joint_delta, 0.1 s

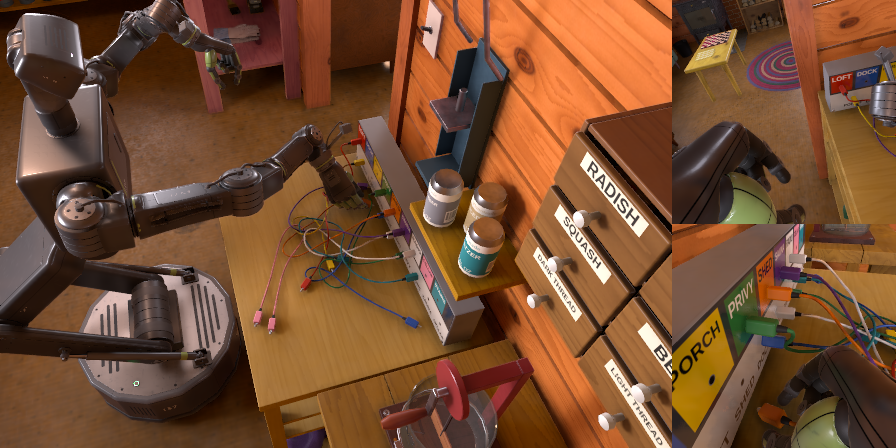R joints 84 -4 -106 45 -131 91 -18, 673 -84 26, 59 -4 -81, -7 -100 0, 14, tips 15 26 124, 15 68 125, 6 44 74, -10 40 66, -22 39 59. L joints 74 65 -36 135 79 -97 82, 391 217 253, 9 -37 -93, -97 -24 1, 12, tips 15 -27 124, 15 -66 125, 6 -43 74, -10 -40 66, -21 -40 59. Torso joints 282. Base. Camera 321 -982 1125, 18 59 -78, 96 -28 1

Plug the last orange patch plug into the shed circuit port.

R488492520479477503488501t500500500i500500500m500500500r500500500l500500500 L500500500500500500500499t500501500i500500500m500500500r500500500l500500500 B500500500
